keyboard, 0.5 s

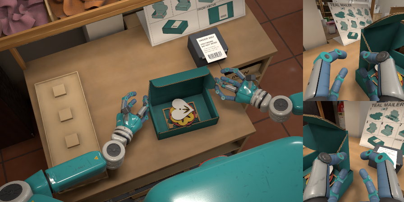R 207 1025 593, -77 18 61, 53 70 47, 40, tips 0 -26 123, 27 0 123, 0 27 123, -27 0 123. L -65 1027 520, 34 17 93, 71 -69 -13, 40, tips 0 27 123, 27 0 123, 0 -27 123, -27 0 123. Base. Camera 1168, -2 89 45, 100 2 0

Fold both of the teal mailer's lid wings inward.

R> a16 q14 L> d13 r1 w7 e14
